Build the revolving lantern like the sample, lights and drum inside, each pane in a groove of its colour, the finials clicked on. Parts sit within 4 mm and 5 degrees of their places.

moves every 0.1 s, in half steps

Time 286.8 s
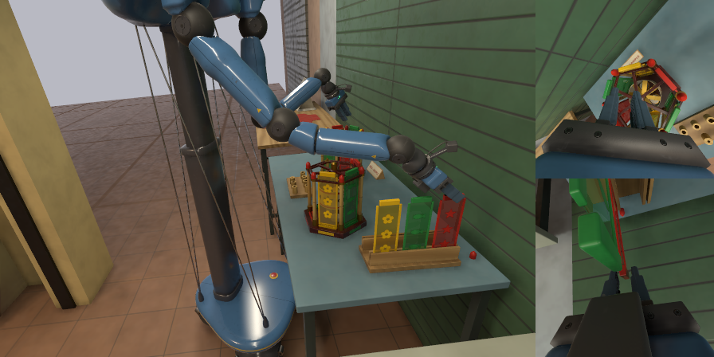C525 R622610435575567501499500600018e504555459 L584591601551585511435547441024e484576580

hold
hold
hold
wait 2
R500482500
R500464500
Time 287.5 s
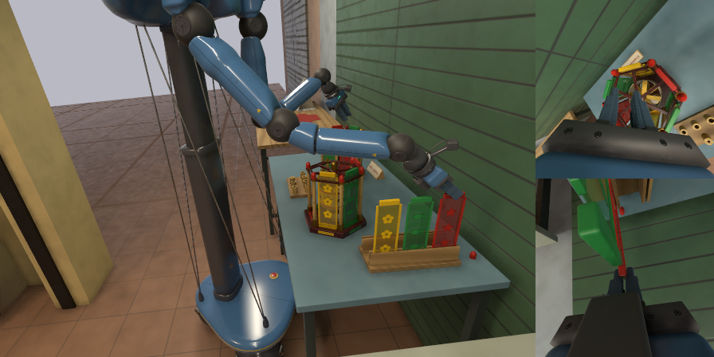C525 R622609435575567501499500600009e504555459 L584591601551585511435547441024e484576580

R500452500
R498450501
R501446502499498498500
R502444506499494498500
R501436518500486494500
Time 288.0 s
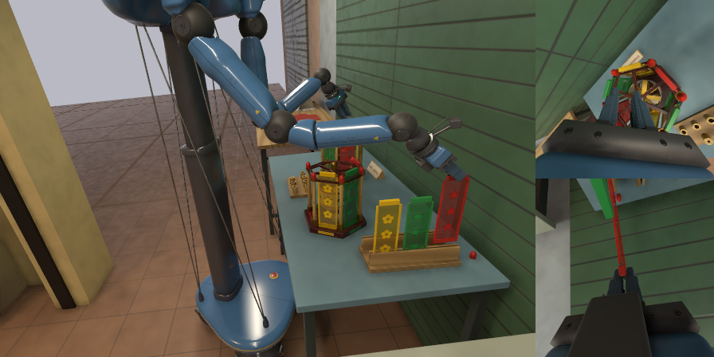C525 R622593436575566503495500600009e502556460 L584591601551585511435547441024e484576580

R497428536500478492500
R489428553500474494500
R482430565498474494500
R475432569499474496500
R468434568499474496500
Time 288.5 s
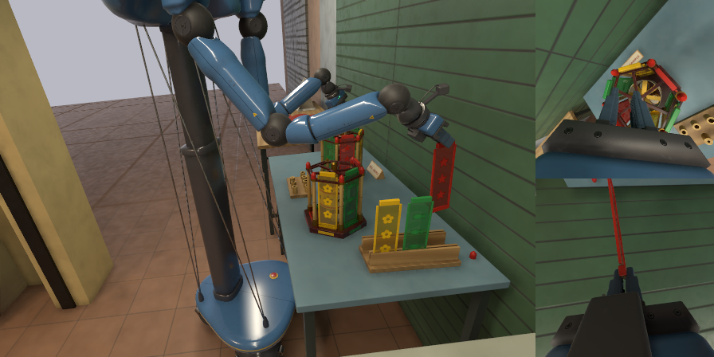C525 R617573452576562521472502596009e500559462 L584591601551585511435547441024e484576580

R467438564499474498500
R470444558498476499500
R475454546498482499500
R480468534500486500500
R491482519
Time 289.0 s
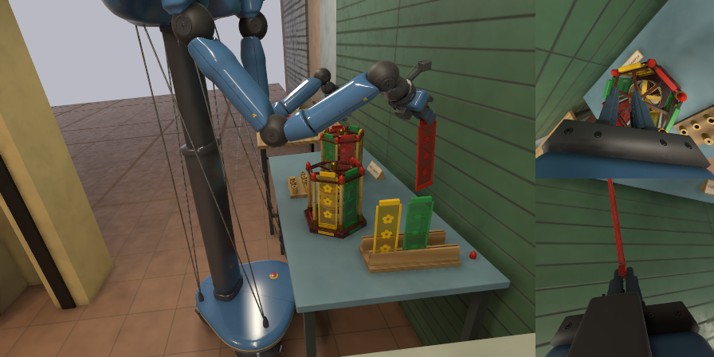C525 R610561464572561533456504590009e498560464 L584591601551585511435547441024e484576580

R498494507
hold
hold
hold
B498496503
B496490508
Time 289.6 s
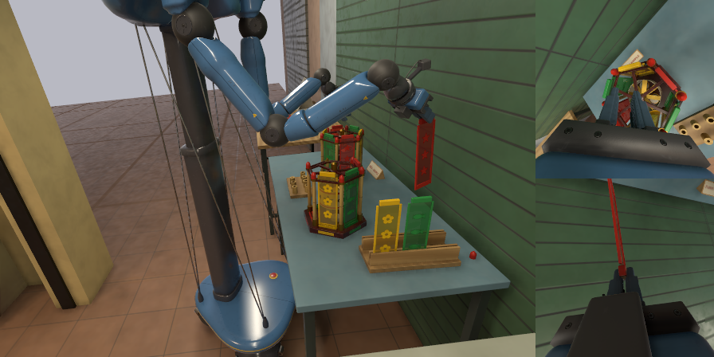C525 R610561465572561534455503589009e498560464 L584591601551585511435547440024e483576579

B493483514
B490476519
B487469524
B485464528
B484460532
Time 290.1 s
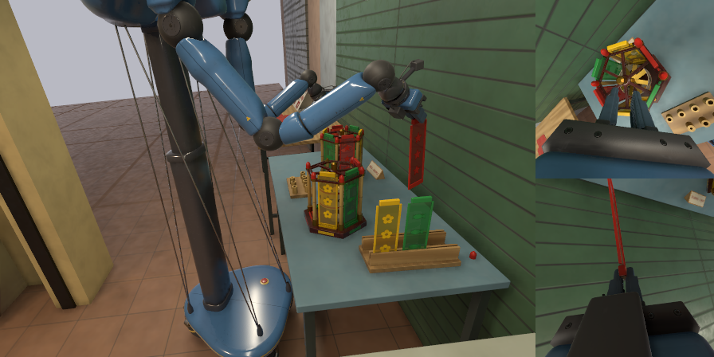C525 R604561467568561540447503585009e494560457 L565591600550585516440547435024e469576571

B483457535
B482454537
B482453539
B482452539
B481453538
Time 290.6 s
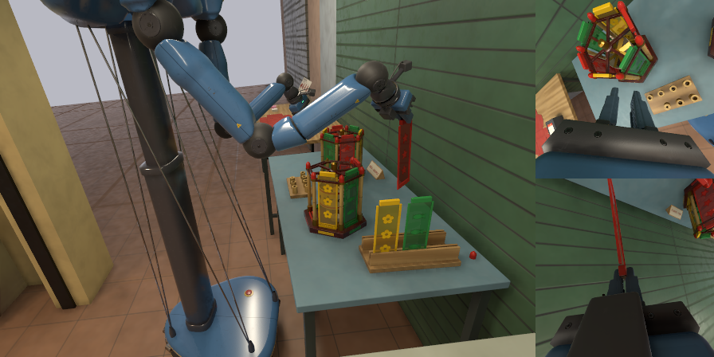C525 R596561469562561549436503577009e488560443 L540591596547585522450547427024e447576552

B481454537
B483457535
B485461532
B486466528
B488471524
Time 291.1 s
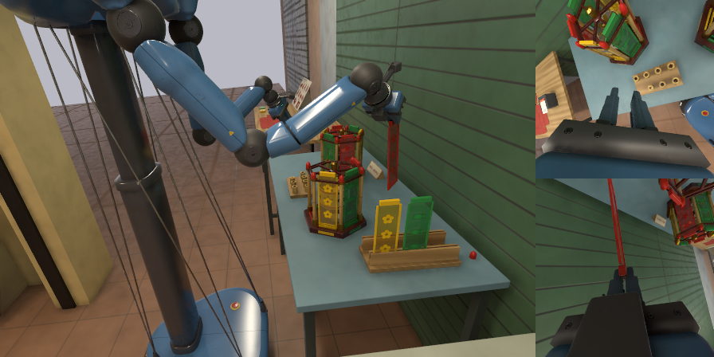C525 R587561469555561557426503568009e484560430 L514591587544585529460547421024e429576533

B491477519
B493483514
B496490508
hold
hold
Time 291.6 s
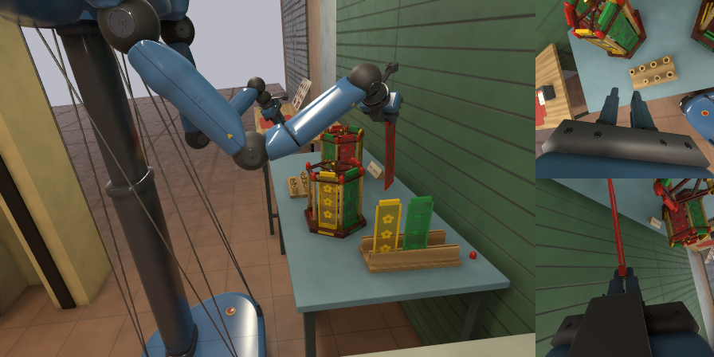C525 R585561468553561559424503565009e483560425 L507591584543585530463547420024e424576525

hold
hold
hold
hold
hold
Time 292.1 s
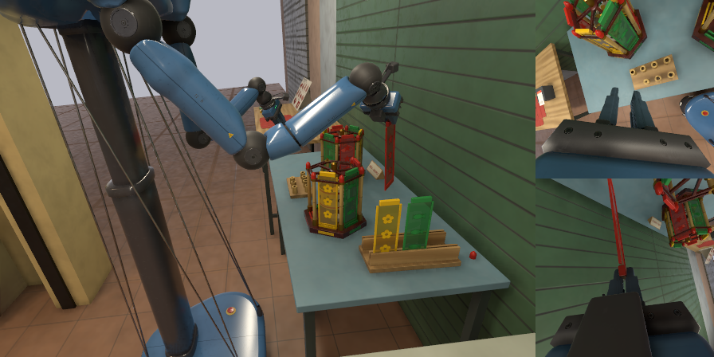C525 R585561469553561559424503565009e483560425 L508591584543585530463547420024e424576525

hold
hold
hold
R485488512500494500500
R467472523500486500500
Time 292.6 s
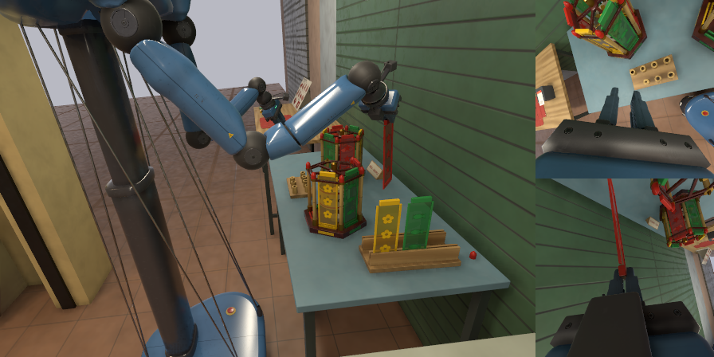C525 R583559471551561561422503562009e483560425 L508591584543585530463547420024e424576525

R447458535498480499500
R434450546498474499500
R424448555498470501500
R420450556498468501500
R414464560498468501500
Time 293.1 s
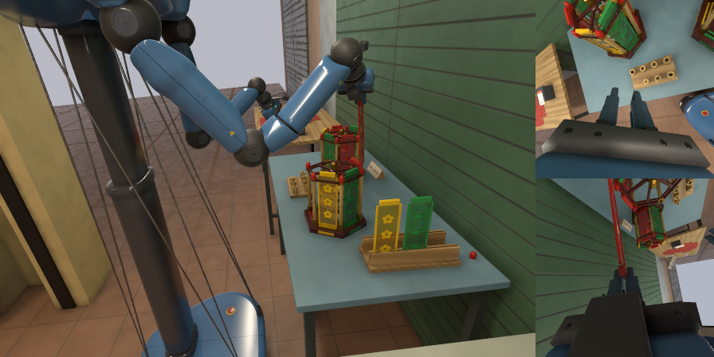C525 R563546484535562570409505540009e482560429 L507591584543585530463547420024e424576525

R410478561499468502500
R409490561499466504500
R406500560497466505500
R406510558497466505500
R409516555497466505500
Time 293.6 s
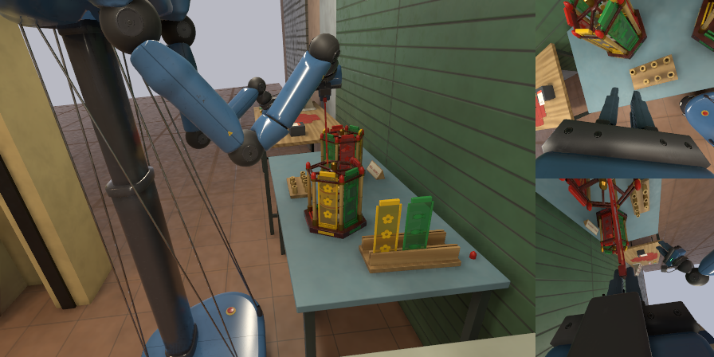C525 R538546501509565576401502510009e478562435 L508591584543585530463547420024e424576525

R425522545495468505500
R444526531495474503500
R471532514497484503500
R490534503499492502500
R499524498
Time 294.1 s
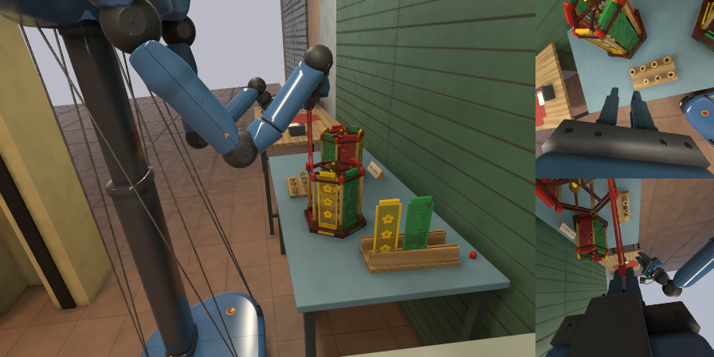C525 R528554506495567574400500493009e474563437 L508591584543585530463547420024e424576525

R499514498
R500506500
hold
hold
hold
hold
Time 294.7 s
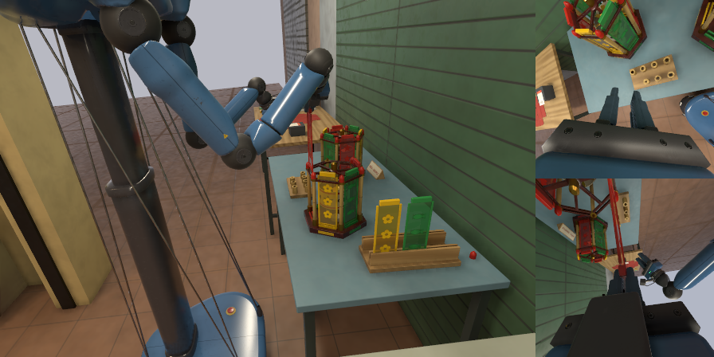C525 R528555506495567574400500493009e473564437 L507591584543585530463547420024e424576525

hold
hold
hold
R499498498
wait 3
R498502501502500499500
R498506499
R497508497502498499500
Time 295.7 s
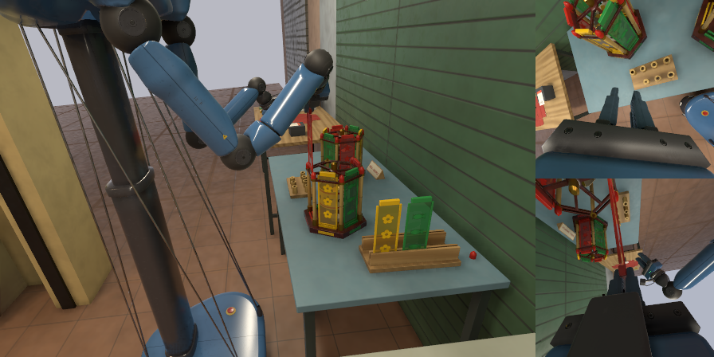C525 R528556506495567574400500493009e472565436 L508591584543585530463547420024e424576525

R498510499
R500512500
R500512500
R500512500
R500510500
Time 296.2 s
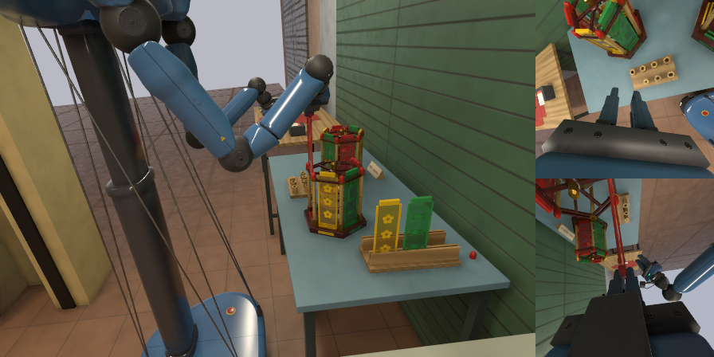C525 R528559506494566575400500492009e471565435 L508591584543585530463547420024e424576525

R500510500
R498510499
R498508499
hold
hold
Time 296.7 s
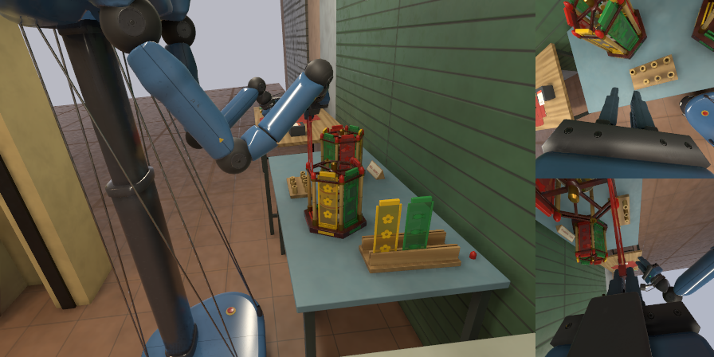C525 R527561506494566575400500492009e469566435 L508591584543585530463547420024e424576525

hold
R502518501500502500500
R502540501
R502564499
R502580499
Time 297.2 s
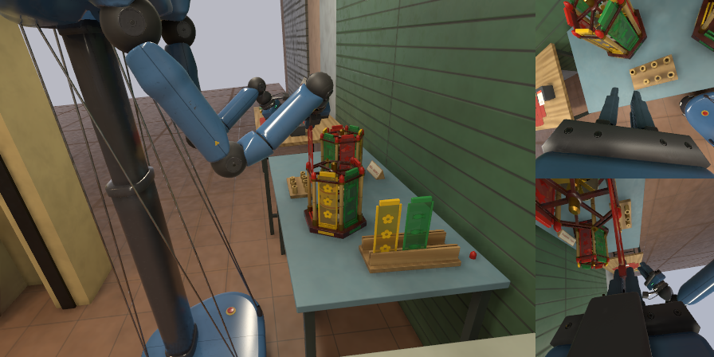C525 R528572506495566575400500493009e466568433 L508591584543585530463547420024e424576525

R499592498
R499594498
R500590500
R498584501
R498568501
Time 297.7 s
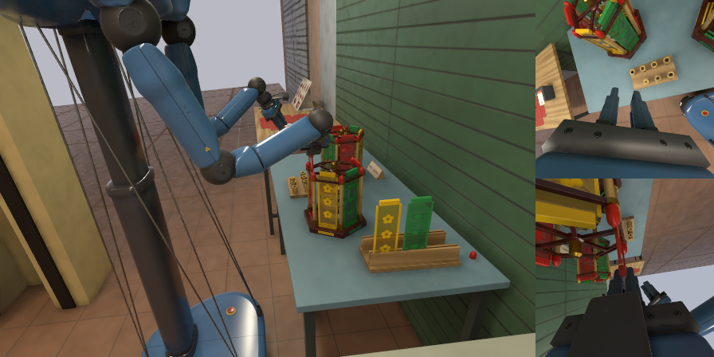C525 R528597506495566575400500493009e459571430 L508591584543585530463547420024e424576525

R499550498
R499524498
R500506500
hold
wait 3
R499502498
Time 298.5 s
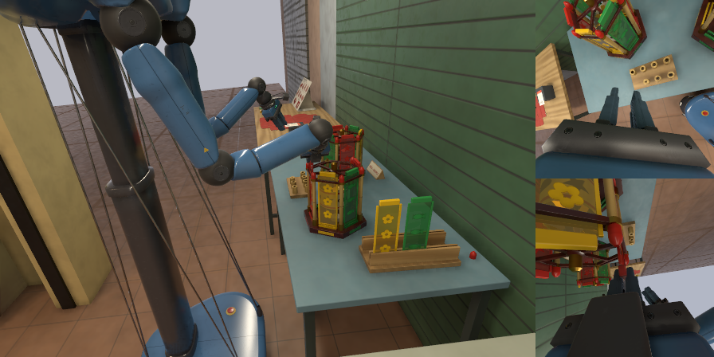C525 R528602506495566575400500493009e458571430 L508591584543585530463547420024e424576525

R499506498498500499500
R500510500
R500510500
R500510500
R500510500
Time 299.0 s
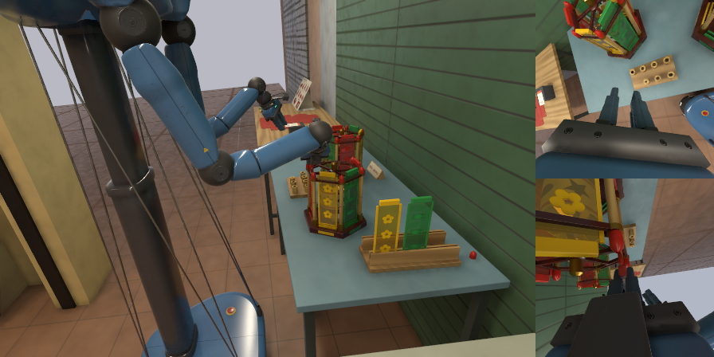C525 R528604506495567574400501493009e458572430 L508591584543585530463547420024e424576525

R500510500
R499510498
R499512498
R500512500
R498512501
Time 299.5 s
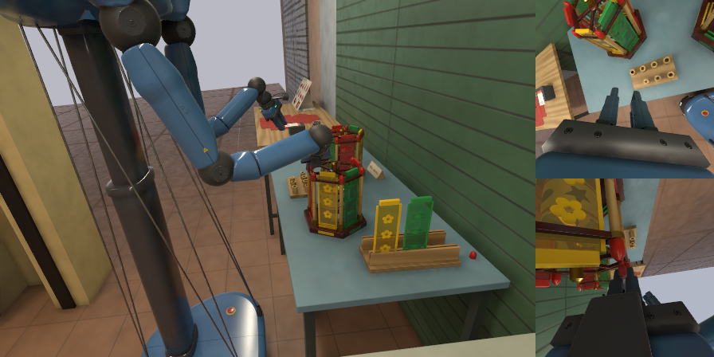C525 R528607505495567574400501493009e458572430 L507591584543585530463547420024e424576525

R500500500
hold
hold
hold
R498500501
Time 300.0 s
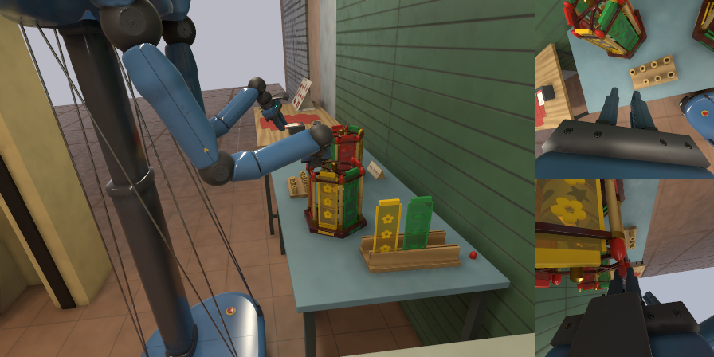C525 R528607505495567574400500493009e458572430 L508591584543585530463547420024e424576525

hold
hold
R498494501
R498488501
R500490500
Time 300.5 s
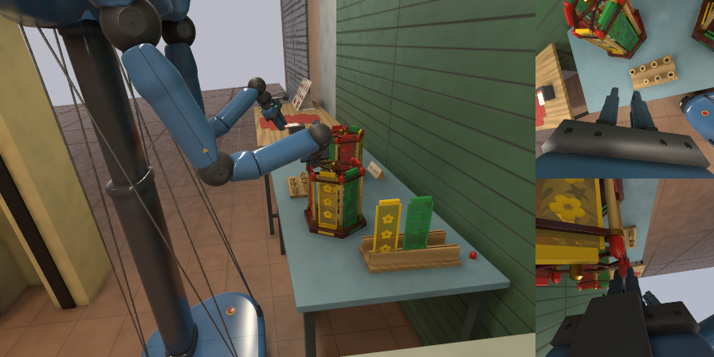C525 R528605506495567574400501493009e457572430 L508591584543585530463547420024e424576525

hold
hold
hold
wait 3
R501500502
R501504502
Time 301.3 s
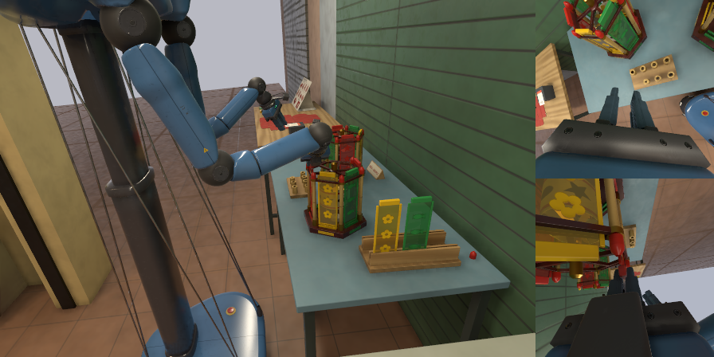C525 R528605506495567574400501493009e458572430 L508591584543585530463547420024e424576525

R501508502
R499510502501500502500
R498508501
R500508500
R500508500
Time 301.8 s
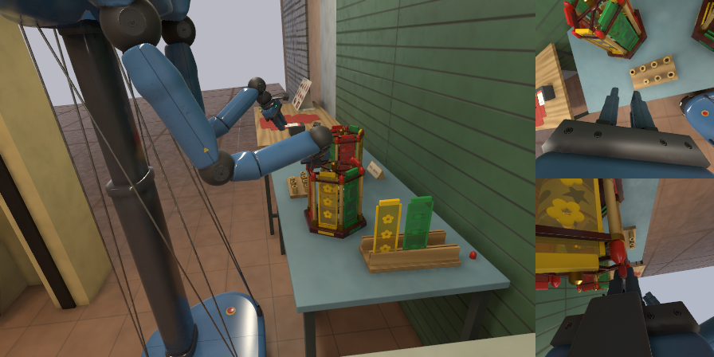C525 R528608506495567574400500493009e458572430 L508591584543585530463547420024e424576525

R500508500
R500506500
hold
hold
R500500500500500500515
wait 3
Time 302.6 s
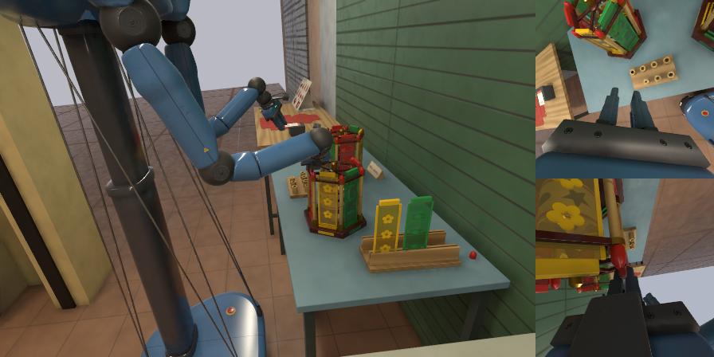C525 R528609506495567574400500493013e458571430 L508591584543585530463547420024e424576525

hold
hold
hold
hold
hold
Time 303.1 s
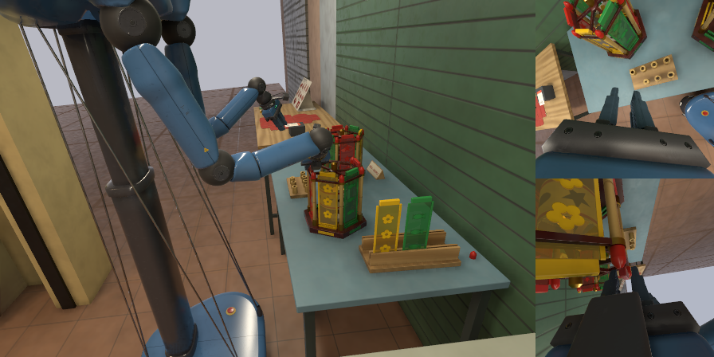C525 R528609506495567574400500493024e458571430 L508591584543585530463547420024e424576525

hold
R500486484
R502472468500500500508
R502466460
R502464454499498498500
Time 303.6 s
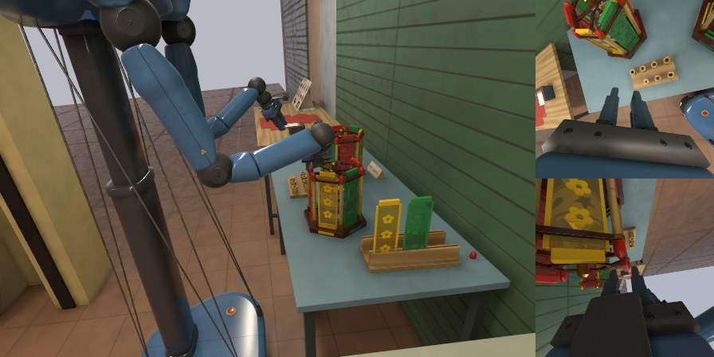C525 R528604500495567574400500493024e457572428 L508591584543585530463547420024e424576525

R507462438498498494500
R510464421496500491500
R511476406494502491500
R513488399494502491500
R514498395496502491500
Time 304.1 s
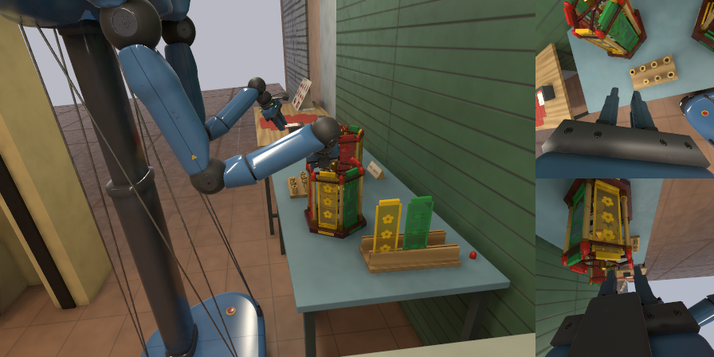C525 R531596478501570572400507494032e454573422 L508591584543585530463547420024e424576525

R513506393496500491500
R511510394494500491500
R510514396494502491500
R508518397494502493500
R507518395494502493500
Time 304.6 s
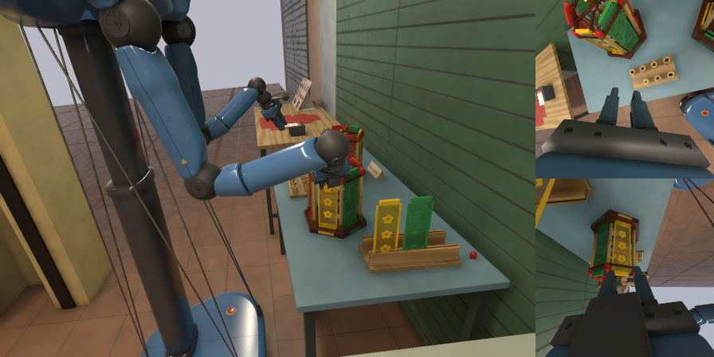C525 R534599446508573568401516495032e452574416 L508591584543585530463547420024e424576525

R506520395496502493500
R504520396496502493500
R503520394496500493500
R501520394496500493500
R499520395494500493500
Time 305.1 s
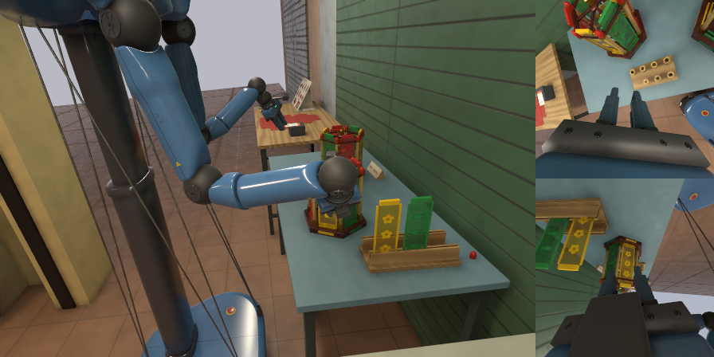C525 R535604419513574566403522495032e454573409 L508591584543585530463547420024e424576525

R499518395494502493500
R499514395495502495500
R499512395495500495500
R499510395495500495500
R497510395495500495500
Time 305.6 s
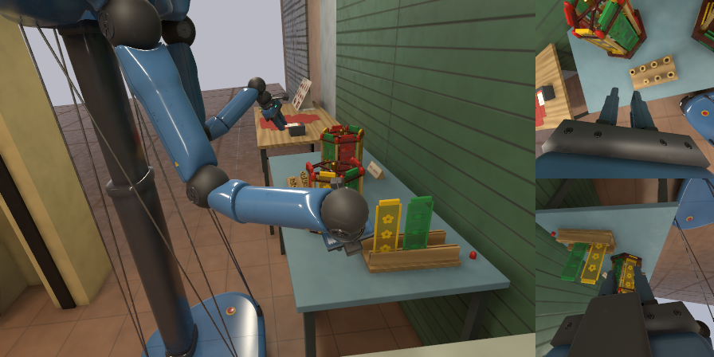C525 R535608390518576563404527495032e459570398 L507591584543585530463547420024e424576525

R493506394495498495500
R491502395495498495500
R491498395495500495500
R489496395495500495500
R485494394493500498500
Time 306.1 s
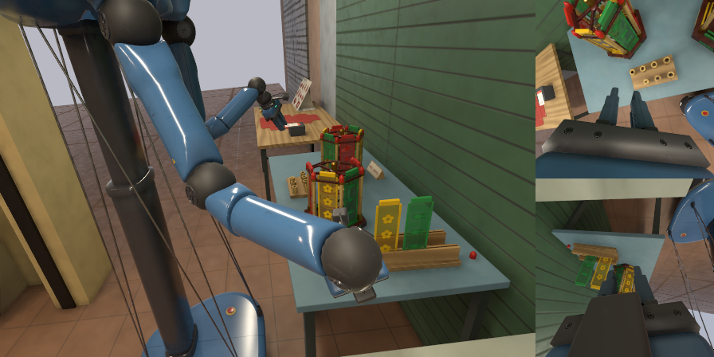C525 R532609357521577560406532492032e465562383 L508591584543585530463547420024e424576525

R483492395493498498500
R479488398495498497500
R477484398495498497500
R474480401493498498500
R470478411493498498500
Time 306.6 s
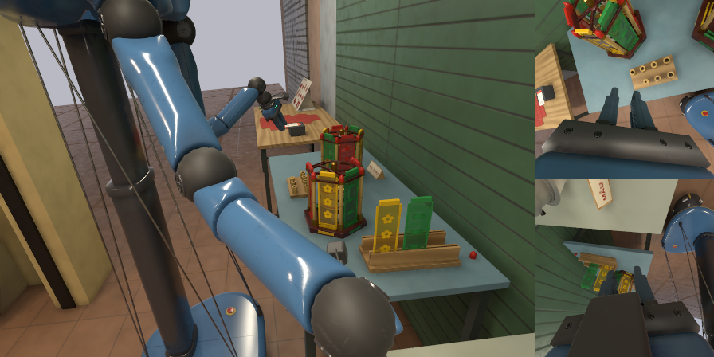C525 R526604329522579557407534489032e468548363 L508591584543585530463547420024e424576525

R473480430
R480484449498500499500
R491490473
R496496493498500501500
R500500500
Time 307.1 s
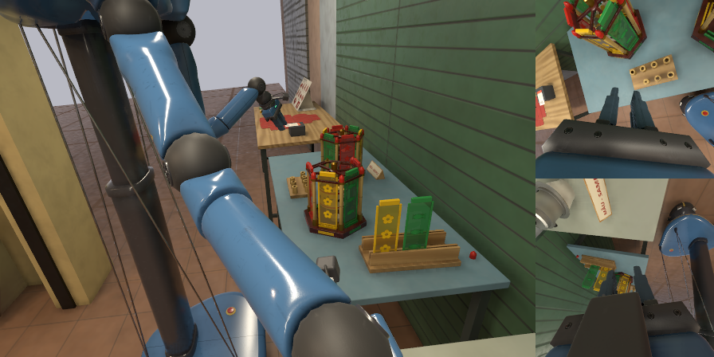C525 R522602320523580555407535488032e468539355 L507591584543585530463547420024e424576525

hold
hold
hold
B503501505
B508503515
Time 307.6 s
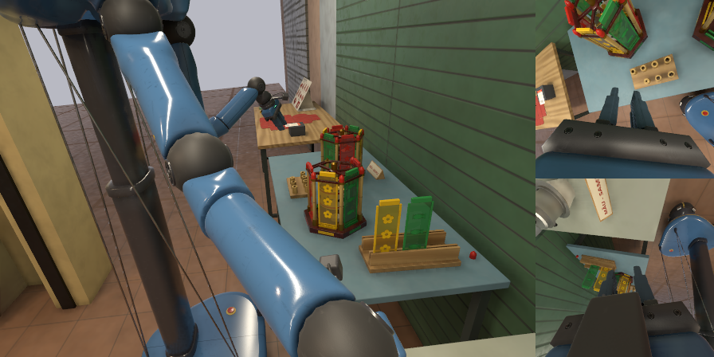C525 R524602321522580556407535487032e470539355 L507591585543585531464547419024e424576526

B513505526
B518506535
B523508544
B527510552
B530512558
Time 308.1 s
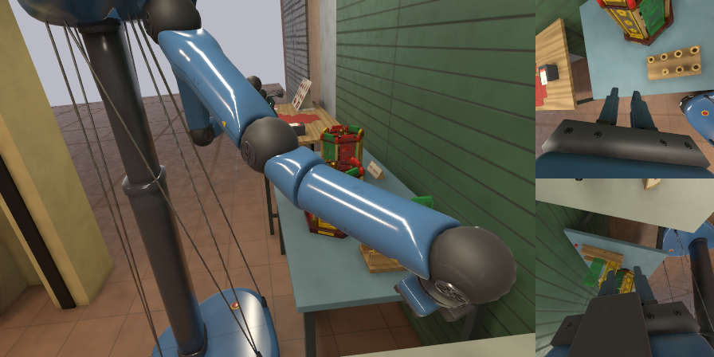C525 R559602348513580558410535472032e496539371 L498591606537585537478547415024e426576532

B532513564
B534514568
B535515571
B536515572
B536515572
